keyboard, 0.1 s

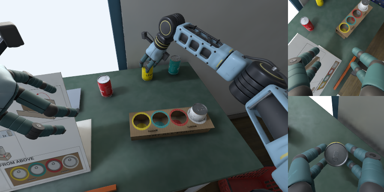R 20 393 549, -33 91 26, 61 -1 79, 37, tips 18 -26 131, 19 27 131, -19 27 130, -19 -26 131. L -173 215 165, 34 87 37, 73 0 -68, 70, tips 19 42 131, 19 -44 131, -19 -44 131, -19 43 131. Base. Head -12 48. Camera 474, 0 74 67, 100 0 0

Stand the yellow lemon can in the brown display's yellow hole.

R> a1 r1 x16
